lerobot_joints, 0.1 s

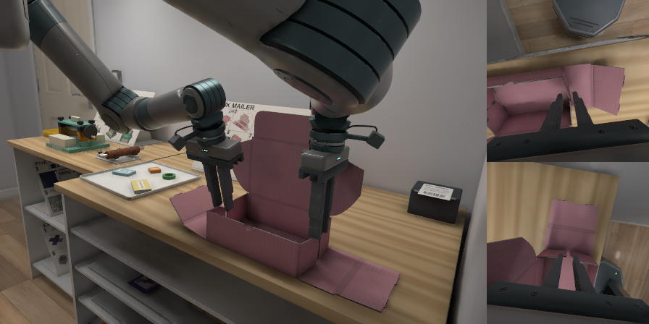R joints 51 47 -73 94 63 -80 -64, 578 -316 77, 1 0 -100, -94 -34 -1, 25. L joints 37 -1 -73 95 20 -106 95, 482 -99 73, 25 9 -96, -33 94 0, 25. Torso joints 906. Base. Camera 104 -730 375, 55 80 -26, 83 -56 4
{"right_j1.pos": 51.4, "right_j2.pos": 46.7, "right_j3.pos": -73.0, "right_j4.pos": 94.0, "right_j5.pos": 63.0, "right_j6.pos": -79.6, "right_j7.pos": -64.3, "right_grip.pos": 20, "left_j1.pos": 36.9, "left_j2.pos": -0.7, "left_j3.pos": -72.9, "left_j4.pos": 94.8, "left_j5.pos": 20.2, "left_j6.pos": -106.2, "left_j7.pos": 94.7, "left_grip.pos": 20, "t1.pos": 906.3, "forward.pos": 0.0, "left.pos": 0.0, "turn_left.pos": 0.0}

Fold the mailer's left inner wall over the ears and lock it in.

{"right_j1.pos": 51.1, "right_j2.pos": 46.4, "right_j3.pos": -73.2, "right_j4.pos": 93.4, "right_j5.pos": 63.1, "right_j6.pos": -79.3, "right_j7.pos": -64.5, "right_grip.pos": 20, "left_j1.pos": 36.1, "left_j2.pos": 3.4, "left_j3.pos": -70.3, "left_j4.pos": 104.8, "left_j5.pos": 21.5, "left_j6.pos": -109.3, "left_j7.pos": 95.5, "left_grip.pos": 16, "t1.pos": 905.8, "forward.pos": 0.0, "left.pos": 0.1, "turn_left.pos": 0.0}
